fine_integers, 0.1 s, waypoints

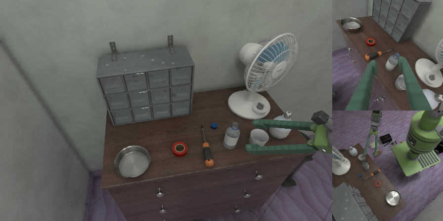R 632 -21 179, 48 58 -65, 87 -33 35, 72. Camera 193 227 742, 70 10 -71, 9 -99 -5
63231,-2123,17876,-21156,-17075,-12180,7248

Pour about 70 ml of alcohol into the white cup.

63186,-1629,15876,-22639,-14095,-13069,7248
